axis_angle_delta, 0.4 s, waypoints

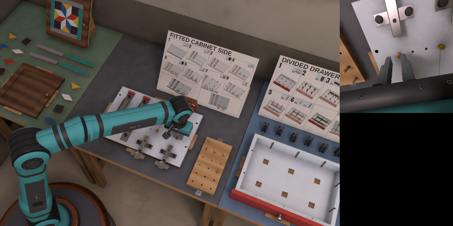R 454 -556 55, 0 0 -100, 20 98 0, 19. Camera -249 -678 1425, 51 11 -85, 21 -98 -1

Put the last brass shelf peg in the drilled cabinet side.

position: -7.8 -13.3 1.6; gripper: 2.4
